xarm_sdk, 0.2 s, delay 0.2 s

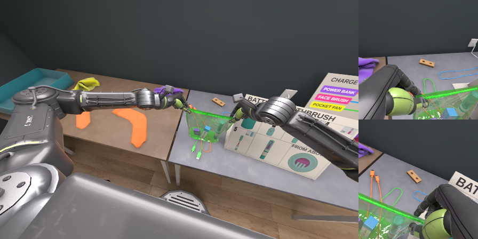R 492 -120 185, 2 26 -96, 100 -6 0, 4, tips 15 33 124, 16 60 125, 7 44 75, -10 40 66, -21 39 60. L 492 85 182, 2 -71 -71, -100 -2 0, 0, tips 20 -40 126, 16 -52 126, 6 -45 63, -10 -43 56, -22 -42 50. Base. Camera 96 21 617, 59 17 -79, 27 -96 0
right.set_servo_cartesian([491.8, -119.8, 184.8, -179.9, -15.4, 86.3])
right.set_gripper_position(34)
right.move_thumb(15.2, 33.0, 124.4)
right.move_index(15.6, 60.1, 125.1)
right.move_middle(6.5, 43.6, 74.6)
right.move_ring(-9.8, 39.7, 65.7)
right.move_little(-21.4, 38.9, 59.7)
left.set_servo_cartesian([491.5, 84.7, 182.4, -179.7, -44.9, -89.0])
left.set_gripper_position(0)
left.move_thumb(19.5, -39.8, 126.2)
left.move_index(16.5, -52.1, 125.8)
left.move_middle(6.5, -44.9, 62.8)
left.move_ring(-10.1, -42.7, 55.7)
left.move_little(-21.8, -41.7, 50.5)
base.move(0.0, 0.0, 0.0)

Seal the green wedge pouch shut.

right.set_servo_cartesian([491.8, -120.0, 184.9, -179.9, -15.4, 86.3])
right.set_gripper_position(0)
right.move_thumb(15.3, 41.3, 124.4)
right.move_index(16.9, 53.7, 125.3)
right.move_middle(6.5, 43.6, 74.0)
right.move_ring(-9.8, 39.7, 65.5)
right.move_little(-21.2, 38.9, 59.8)
left.set_servo_cartesian([491.5, 84.8, 182.5, -179.7, -45.0, -89.0])
left.move_thumb(18.9, -76.7, 107.9)
left.move_index(23.9, -18.8, 106.7)
left.move_middle(6.5, -44.7, 62.9)
left.move_ring(-10.6, -42.1, 56.2)
left.move_little(-21.4, -41.7, 50.5)
base.move(0.1, -0.1, 0.0)
